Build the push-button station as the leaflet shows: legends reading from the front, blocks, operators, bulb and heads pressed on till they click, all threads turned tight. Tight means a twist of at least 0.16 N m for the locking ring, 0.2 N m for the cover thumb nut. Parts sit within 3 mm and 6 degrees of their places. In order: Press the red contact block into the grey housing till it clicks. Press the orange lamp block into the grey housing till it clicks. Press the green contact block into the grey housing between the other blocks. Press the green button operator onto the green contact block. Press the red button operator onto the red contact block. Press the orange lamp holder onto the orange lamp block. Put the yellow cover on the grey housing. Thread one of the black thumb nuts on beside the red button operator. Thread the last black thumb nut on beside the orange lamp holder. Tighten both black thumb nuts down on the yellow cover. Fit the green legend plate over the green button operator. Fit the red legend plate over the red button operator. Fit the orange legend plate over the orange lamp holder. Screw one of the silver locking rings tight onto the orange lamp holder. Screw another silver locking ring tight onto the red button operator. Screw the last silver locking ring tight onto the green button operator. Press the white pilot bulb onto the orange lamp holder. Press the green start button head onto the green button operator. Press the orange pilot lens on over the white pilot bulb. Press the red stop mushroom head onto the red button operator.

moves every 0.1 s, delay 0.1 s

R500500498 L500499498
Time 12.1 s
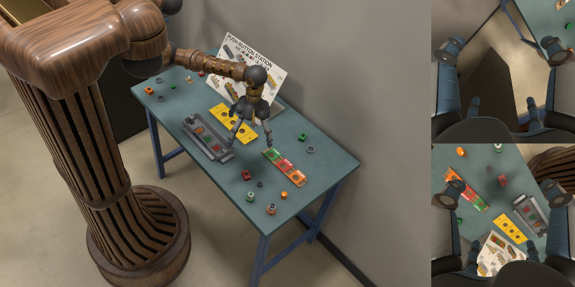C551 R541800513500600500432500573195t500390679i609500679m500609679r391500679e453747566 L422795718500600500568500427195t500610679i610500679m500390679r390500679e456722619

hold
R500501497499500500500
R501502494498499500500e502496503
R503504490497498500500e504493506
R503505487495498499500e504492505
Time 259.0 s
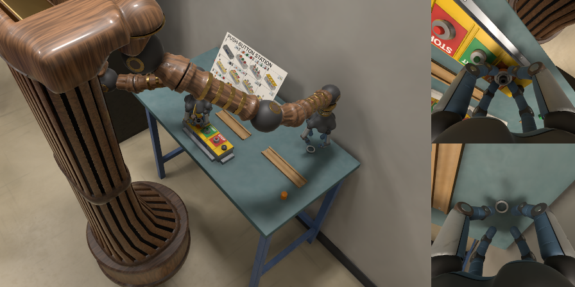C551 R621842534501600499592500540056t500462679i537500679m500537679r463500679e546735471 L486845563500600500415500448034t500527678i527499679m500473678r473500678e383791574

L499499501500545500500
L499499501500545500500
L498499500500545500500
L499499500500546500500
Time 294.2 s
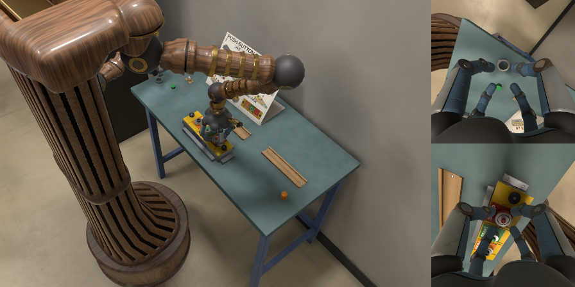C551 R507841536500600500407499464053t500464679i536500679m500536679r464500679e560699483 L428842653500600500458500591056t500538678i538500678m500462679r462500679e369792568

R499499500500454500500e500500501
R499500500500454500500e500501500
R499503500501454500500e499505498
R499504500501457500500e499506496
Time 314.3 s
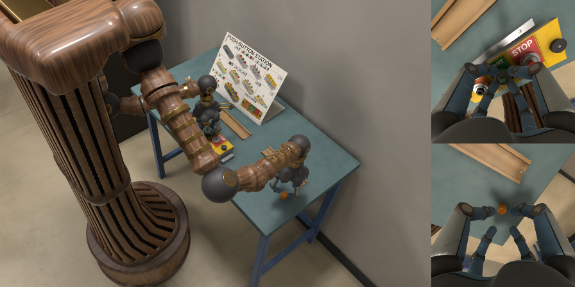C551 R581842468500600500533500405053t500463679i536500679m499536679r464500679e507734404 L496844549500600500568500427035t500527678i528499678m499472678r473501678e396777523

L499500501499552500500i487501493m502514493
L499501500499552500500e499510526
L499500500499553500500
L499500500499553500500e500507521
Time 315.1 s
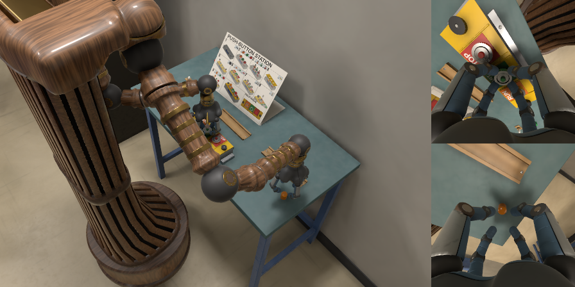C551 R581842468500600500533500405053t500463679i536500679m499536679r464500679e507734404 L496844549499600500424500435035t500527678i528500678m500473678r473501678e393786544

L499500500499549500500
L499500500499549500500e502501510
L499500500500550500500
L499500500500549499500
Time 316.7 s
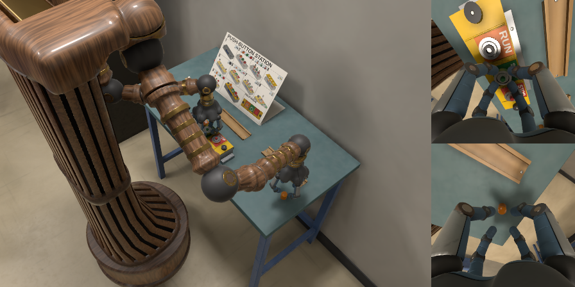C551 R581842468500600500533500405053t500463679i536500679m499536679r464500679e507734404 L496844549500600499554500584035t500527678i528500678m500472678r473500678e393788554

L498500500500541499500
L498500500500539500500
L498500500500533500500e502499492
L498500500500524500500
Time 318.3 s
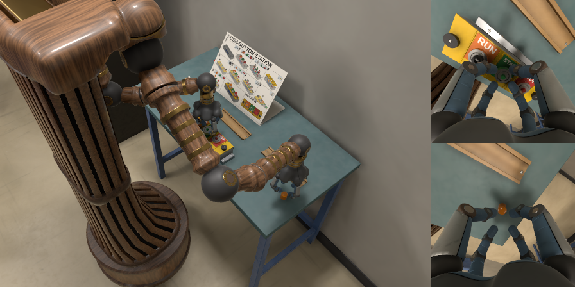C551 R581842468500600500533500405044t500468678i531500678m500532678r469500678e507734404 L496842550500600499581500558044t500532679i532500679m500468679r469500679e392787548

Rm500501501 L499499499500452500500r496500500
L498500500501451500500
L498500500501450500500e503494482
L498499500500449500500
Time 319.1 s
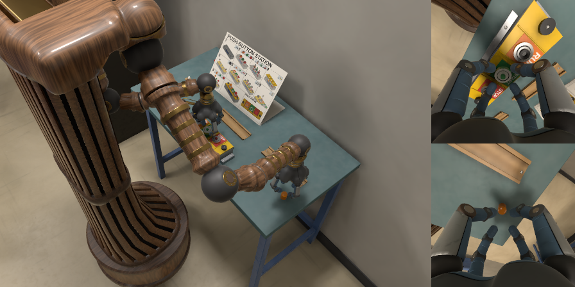C551 R581842468500600500533500405046t500467679i533500679m500533679r468500679e507734404 L496842549501600500441500581052t500536679i536500679m500464679r464500679e393783534

L499499500500447501500
L499499500501450501500e511482470
L499499500501455500500
L498499500501459500500e508487480
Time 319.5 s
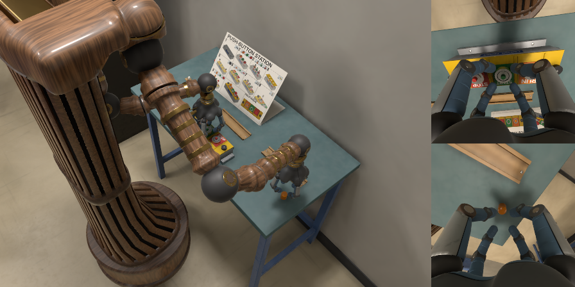C551 R581842468500600500533500405046t500467679i533500679m500533679r468500679e507734404 L496842549500600500401500515052t500536679i536500679m500464679r464500679e396776520

L498499500501460500500e506491488
L499499500500459500500e504495494
L499499500500459500500e503499500
L498499501501460500500e502499501
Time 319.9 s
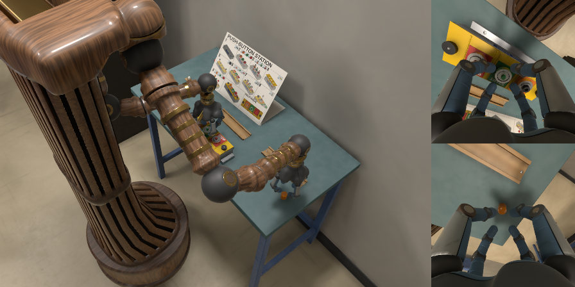C551 R581842468500600500533500405046t500467679i533500679m500533679r468500679e507734404 L496842549499600500412499453052t500536679i536500679m500464679r464500679e398772514

L498499501500460500500e503497498
L499499500500459500500e503499499
L499499500500459500500e502500500
L499499500500460499500e502498498
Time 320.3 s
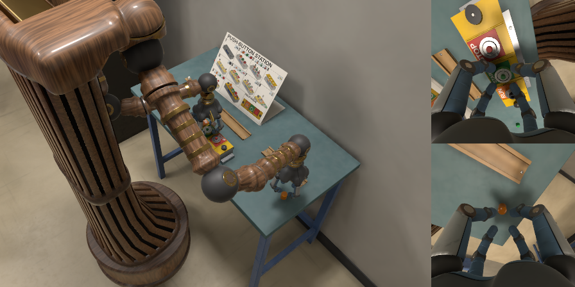C551 R581842468500600500533500405046t500467679i533500679m500533679r468500679e507734404 L496842549499600500457500410052t500536679i536500679m500464679r464500679e399772514

L498500500500460499500e501499499
L498500499500459500500e502499499
L498499500500459500500e502500501
L499499500500459500500e501500502
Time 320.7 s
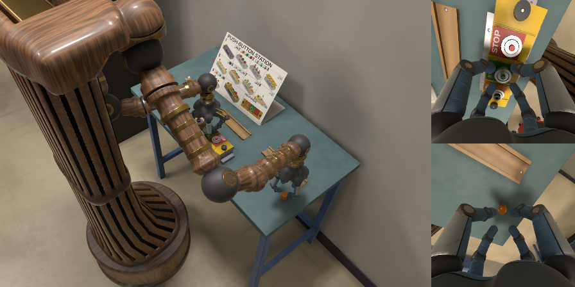C551 R581842468500600500533500405046t500467679i533500679m500533679r468500679e507734404 L496842549499600500519500402052t500536679i536500679m500464679r464500679e399771513

L499499500500460500500e501500501
L498499500500460500500e501499499
L498499500500459500500e500500500
L499499500500459500500e500502503
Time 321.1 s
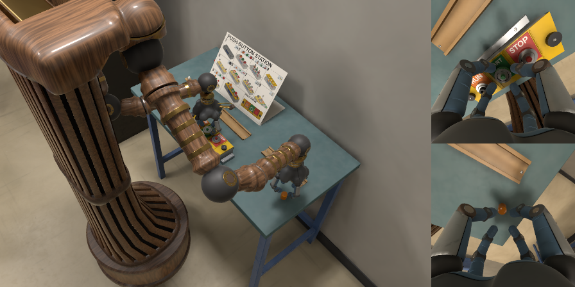C551 R581842468500600500533500405046t500467679i533500679m500533679r468500679e507734404 L496842549499600499574500432052t500536679i536500679m500464679r464500679e399771514

L499500500501459500500e500502503
L498500501500459500500e500501501
L498501500500460499500e500500500
L498502500500460500500e500500500
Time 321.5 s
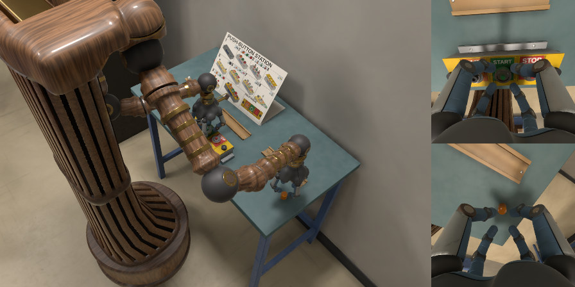C551 R581842468500600500533500405046t500467679i533500679m500533679r468500679e507734404 L496842550500600499600500490052t500536679i536500679m500464679r464500679e398772515

L499502499500468500500e502498499
L499501500500484500500
hold
hold
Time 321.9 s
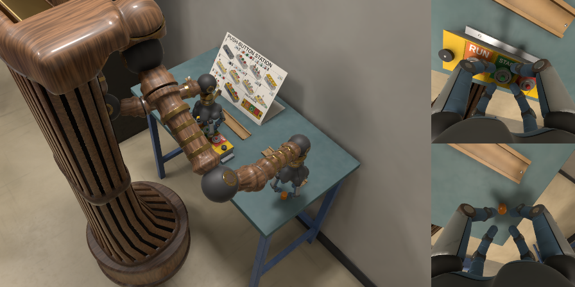C551 R581842468500600500533500405046t500467679i533500679m500533679r468500679e507734404 L496843549500600499596500528052t500536679i536500679m500464679r464500679e398772514

hold
Lt500495500i495500500m500504500r504500500
L498499500500502500500
L498499500500503500500t500495500m500504500r504500500
L499499500500504499500t500495500i495500500m500505500r505500500
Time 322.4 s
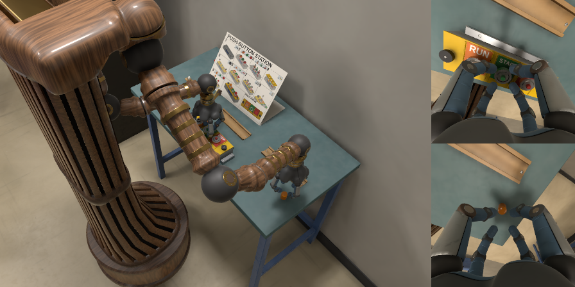C551 R581842468500600500533500405046t500467679i533500679m500533679r468500679e507734404 L496843549500600499597500525045t500531679i532500679m500467679r467500679e398772514

L499500500500509499500t500495500i495500500e502499499
L498500500500517500500t500495500i495500500m500505500r505500500
L498499500500527500500t500501500i495500500m500505500r505500500e500504506
L498499500500536500500t500500499i500500499m500499500r505500500
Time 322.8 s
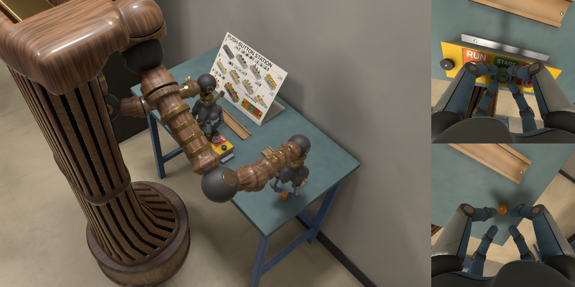C551 R581842468500600500533500405046t500467679i533500679m500533679r468500679e507734404 L496843549500600500600500505037t500528680i528500679m500471679r471500679e397773515

L499500500500543499500t500495498i495500498m500504498r504500498
L499500500500548499500t500491497i490500495m500509495r508500495e495517530
L498500501499550500500t500489496i484500493m500515493r513499493
L498501501499550500500t500494497i490501495m500511495r508499495e498513530
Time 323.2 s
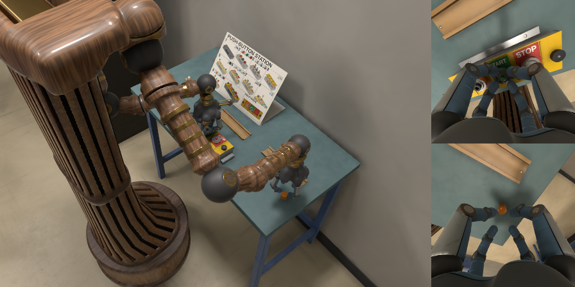C551 R581842468500600500533500405046t500467679i533500679m500533679r468500679e507734404 L496842549500600500580500440031t500524678i526499678m500474678r475501677e395779524

L498502501499551500500t500498499i496501498m501503499r501499500
L499502500499551500500t500501500i496500498m500504498r503499498e499510526
L499502500499551499500t500499500i495500498m500504498r504499498
L499502500499551499500i494500497m500506497r506499497
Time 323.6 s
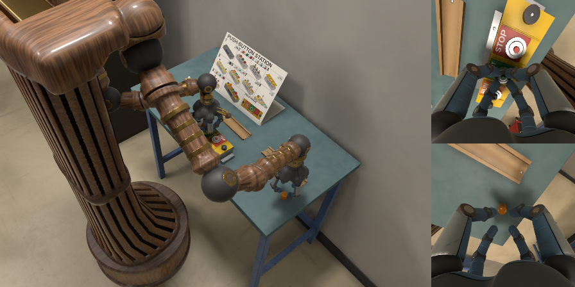C551 R581842468500600500533500405046t500467679i533500679m500533679r468500679e507734404 L496842549500600499514499401024t500520676i523500677m500477676r477501676e393784537

L499502500500551500500t500498499i492500496m500507497r507499497e502504517
L499502500500551500500t500497499i491500496m500508497r508499497
L498502500499550499500t500497498i490500495m500509496r509499496
L498502500499549499500t500496498e501502511
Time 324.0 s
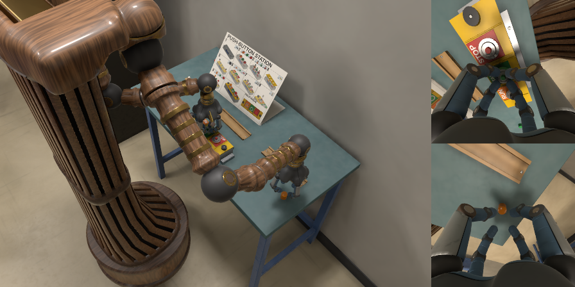C551 R581842468500600500533500405046t500467679i533500679m500533679r468500679e507734404 L496842549500600499439499421023t500520676i523500677m500477676r477501676e393786545

L499502500500548500500
L499502500500548500500e503501508
L499502500499549500500m500509495
L499502500499549500500
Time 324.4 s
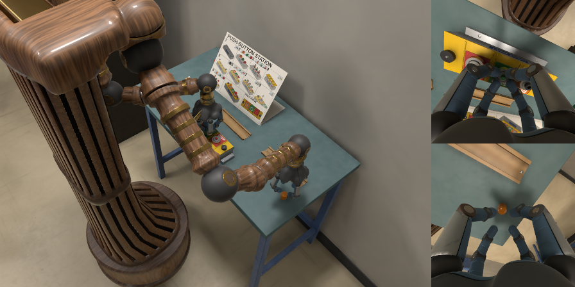C551 R581842468500600500533500405046t500467679i533500679m500533679r468500679e507734404 L496842549500600500401499484023t500520676i523501677m500477676r477501676e393787550

L499502500500548499500e502501507
L499502500500548499500
L499502500499548500500
L499502500499546500500
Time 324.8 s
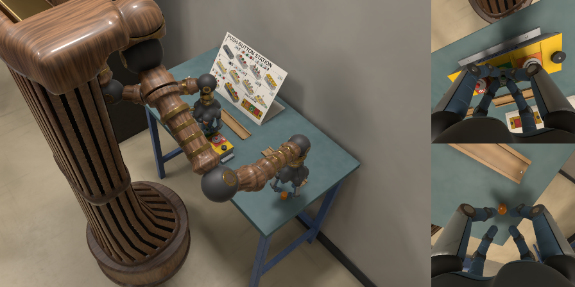C551 R581842468500600500533500405046t500467679i533500679m500533679r468500679e507734404 L496842549499600500417500556023t500520676i523501677m500477676r477501676e393788553

L499502500500543499500
L499502500500542499500
L499502500499542500500
L499502500499542500500
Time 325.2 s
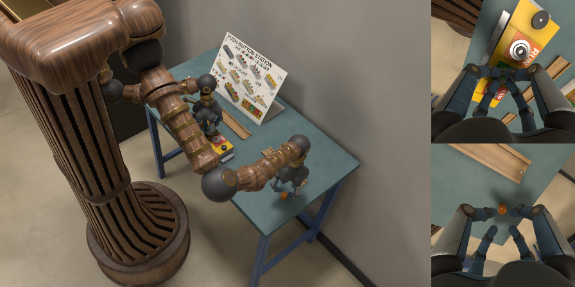C551 R581842468500600500533500405046t500467679i533500679m500533679r468500679e507734404 L496842549499600500471500596023t500520676i523501677m500477676r477501676e393788554

L499502500500542499500
L499502500500542499500e500499497
L499502500499543499500
L499502500499543500500
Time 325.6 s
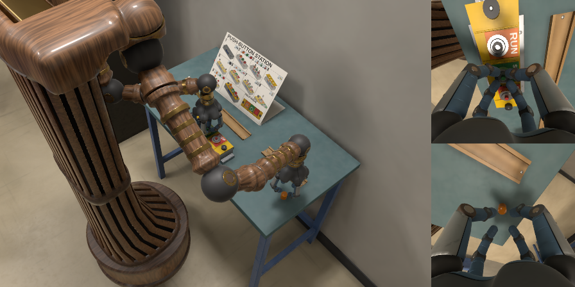C551 R581842468500600500533500405046t500467679i533500679m500533679r468500679e507734404 L496842549500600500535500594023t500520676i523501677m500477676r477501676e393788554

L499502500500542500500
L499502500500542499500e500500497
L499502500499541499500
L499502500499535500500e501499494
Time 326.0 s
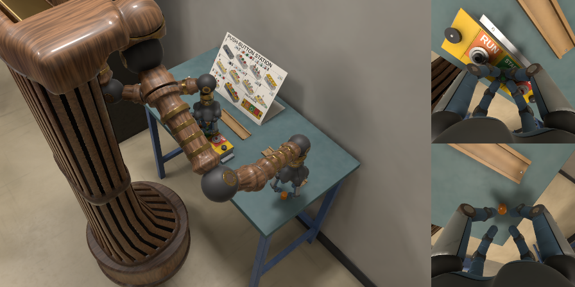C551 R581842468500600500533500405046t500467679i533500679m500533679r468500679e507734404 L496842549500600500585500552023t500520676i523501677m500477676r477500676e393788554

L499502500500526500500e501498491
L499502500500514499500
hold
hold
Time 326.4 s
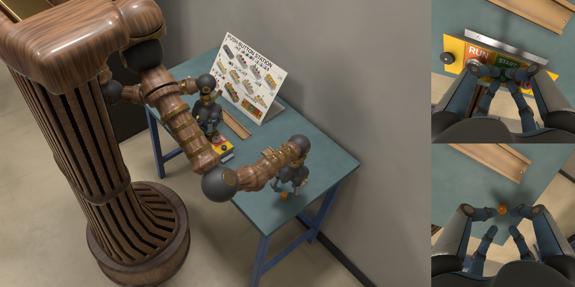C551 R581842468500600500533500405046t500467679i533500679m500533679r468500679e507734404 L496842549501600500598499521023t500520676i523501677m500477676r477500676e393788552

L499499500500500500500
hold
hold
hold
L499501501500499500500
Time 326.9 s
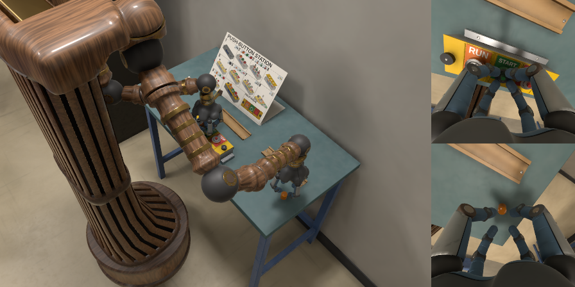C551 R581842468500600500533500405046t500467679i533500679m500533679r468500679e507734404 L496842549500600500598500521023t500520676i523501677m500477676r477500676e392788552

L499501501499498500500t500500499i494499497m500505498r504500498
L499500501499497500500t500509502i505499500m499495501r495500501e503498492
L499499501500496500500t500515503i512499502m499488502r488500502e502498490
L499497500500490500500t500516504i515499503m500486503r487500503
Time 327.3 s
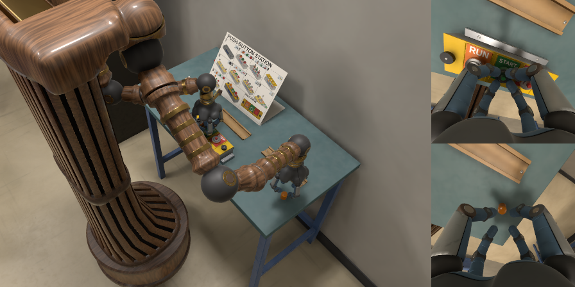C551 R581842468500600500533500405046t500467679i533500679m500533679r468500679e507734404 L496842549500600499597500524025t500521676i522501676m500477676r476500676e393788551

L498496500500482500500t500509502i511500502m500490502r490500502
L498497500500469500500t500503500i505500501
L498499500500457500500i501500500
L499499500501451501500e504495486
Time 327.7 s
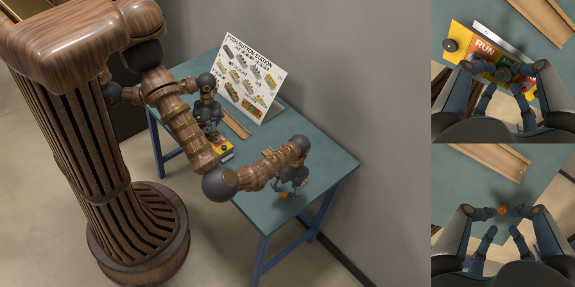C551 R581842468500600500533500405046t500467679i533500679m500533679r468500679e507734404 L496841550500600499586500551052t500536679i536500679m500464679r464500679e392787548

L499499500500450501500
L499499500500450500500
L498499499500449500500
L498500500500448501500e505493478
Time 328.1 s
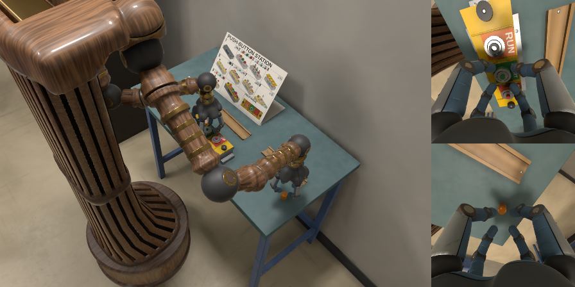C551 R581842468500600500533500405046t500467679i533500679m500533679r468500679e507734404 L497841550500600499526501597053t500536679i536500679m500464679r463500679e393785542

L498500500500449501500
L499499500501449501500
L499499500501448501500
L498499500500448501500e507485471
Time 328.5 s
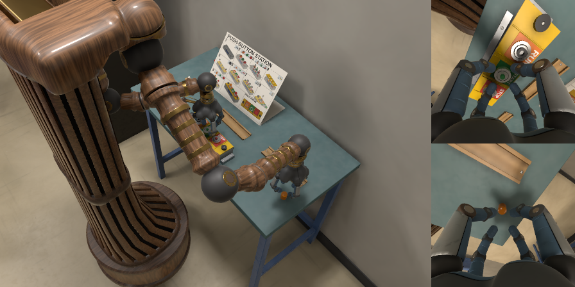C551 R581842468500600500533500405046t500467679i533500679m500533679r468500679e507734404 L496841550500600499448501586053t500536679i536500679m500464679r463500679e394782532

L498499500500448500500
L499499500501449501500
L499499500501449501500
L498499499501453500500e508485480
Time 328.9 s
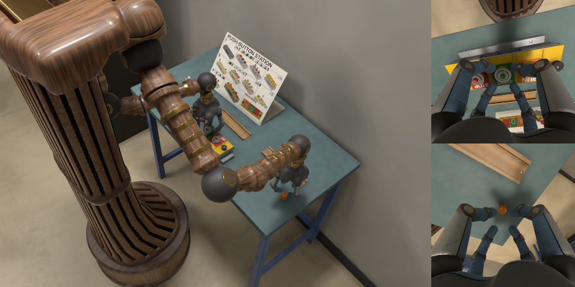C551 R581842468500600500533500405046t500467679i533500679m500533679r468500679e507734404 L496841550500600498402500522053t500536679i536500679m500464679r463500679e397775518

L498499499501458500500e503495494
L498499501501460500500e502499499
L499499501500460500500e502500501
L499499500500460500500e502501503
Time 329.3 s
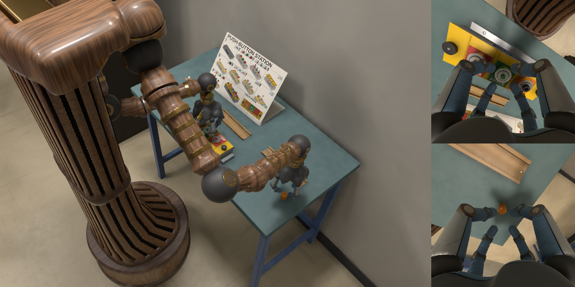C551 R581842468500600500533500405046t500467679i533500679m500533679r468500679e507734404 L496841550500600499411499454053t500536679i536500679m500464679r463500679e399771513

L498499500500460500500e502500501
L498500500500461500500e501501501
L499499500500461500500e501502503
L498499500500460500500e501501503
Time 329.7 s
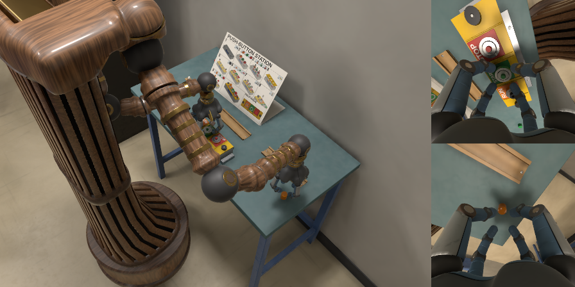C551 R581842468500600500533500405046t500467679i533500679m500533679r468500679e507734404 L496841550500600499454499411053t500536679i536500679m500464679r463500679e398771513

L498499500500460500500e501500501
L498501500500461500500e502500501
L499503500500461500500e502500500
L499504500500460500500e501500501
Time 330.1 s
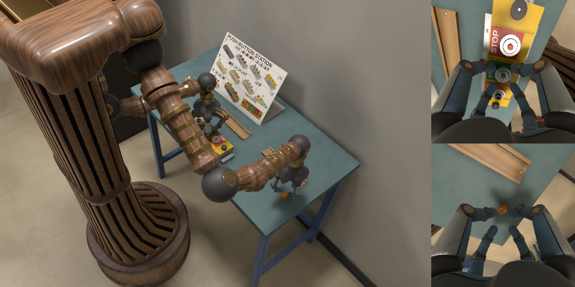C551 R581842468500600500533500405046t500467679i533500679m500533679r468500679e507734404 L496841549500600499515499401053t500536679i536500679m500464679r463500679e398772514

L498504500500464500500e501500501
L498504500500471500500e501500500
L498503500500483500500e501500501
L498502500500494500500
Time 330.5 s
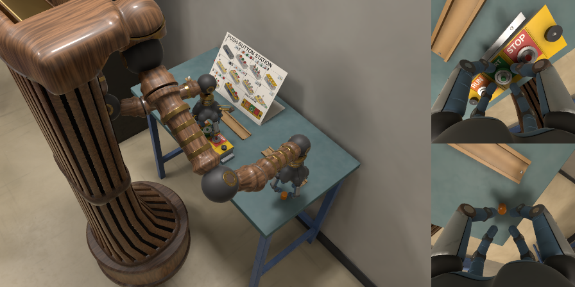C551 R581842468500600500533500405046t500467679i533500679m500533679r468500679e507734404 L496843550500600499564500423052t500536679i536500679m501464679r463500679e398772514

hold
hold
L498500501499501499500t500499500i498500500m499500501r502500500
L499501501499502499500t500496500i495500500m499504501r505500500
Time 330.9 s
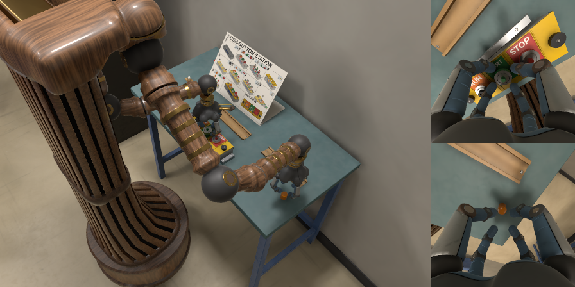C551 R581842468500600500533500405046t500467679i533500679m500533679r468500679e507734404 L496844549500600500568500427051t500536679i536500679m500465678r463500679e398772515

L499501501500503499500r505500500
L498501500500504499500t500496500i495500500m501505500r506500500
L498500500499510500500t500496500i495500500m501506500r506500500
L499499500499518500500t500496500i495500500m501506500r506500500
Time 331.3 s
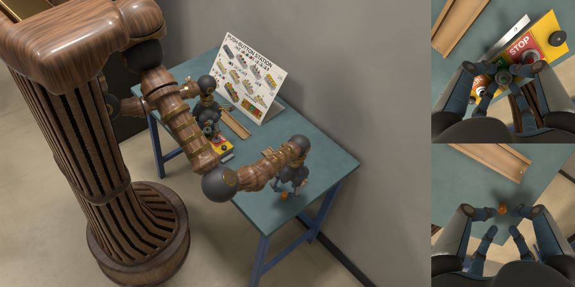C551 R581842468500600500533500405046t500467679i533500679m500533679r468500679e507734404 L496844550500600500565500424043t500532679i532500679m499469679r468500679e397773515

L499499500500533499500t500496500i495500500m500505500r506500500e496513520
L499499500500546499500t500501500i495500500m501501499r501499499
L499500500499551500500t500498499i495500498m502508497r506499497e496517532
L499501501499552500500t500493496i490500494m502512494r512499494
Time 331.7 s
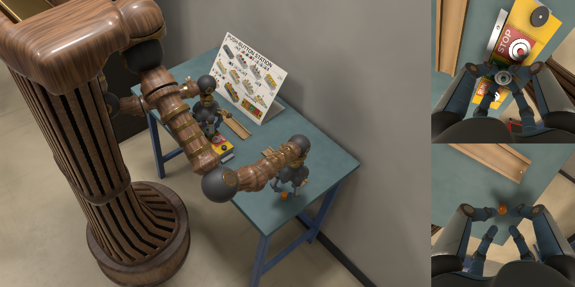C551 R581842468500600500533500405046t500467679i533500679m500533679r468500679e507734404 L496844549500600500523500403039t500530679i529500680m498471680r471501680e395778523

L498500501499553499500t500490496i485500492m501517492r518499492
L498500500499553499500t500490495e499509526
L498499500499552500500
L499499500499551500500e502505520
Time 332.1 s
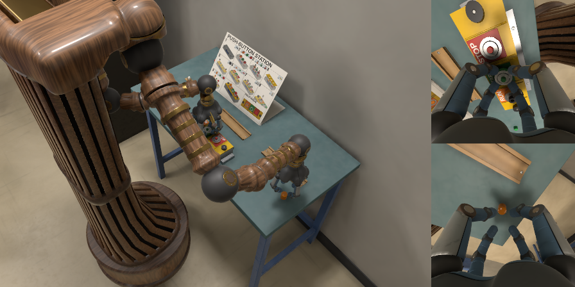C551 R581842468500600500533500405046t500467679i533500679m500533679r468500679e507734404 L496844550500600500445500417036t500529678i528500679m499473679r472501679e393784537

L499499500499551499500t500491496r515499493
L498499500499550499500
L498499501500549500500
L498499501500549500500e503502511
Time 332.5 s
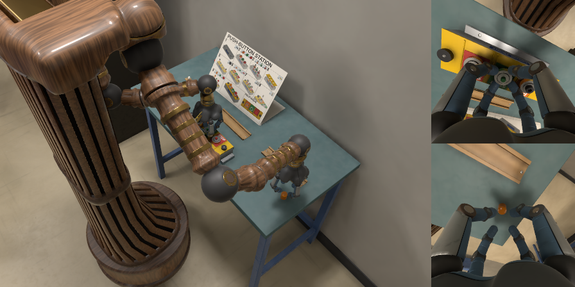C551 R581842468500600500533500405046t500467679i533500679m500533679r468500679e507734404 L496844549500600499402500480036t500528678i528500679m499473679r473501679e393786545

L498499501499549499500
L498499501499549499500
L499499501500549500500e504501506
L499499501500548500500
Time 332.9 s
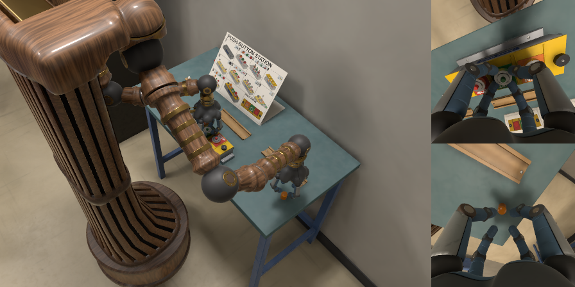C551 R581842468500600500533500405046t500467679i533500679m500533679r468500679e507734404 L496844549500600499416500554036t500528678i528500679m500473679r473501679e393787550

L498499501500547500500
L498499501500547499500
L498499501500546499500e502500506
L499499501500544500500
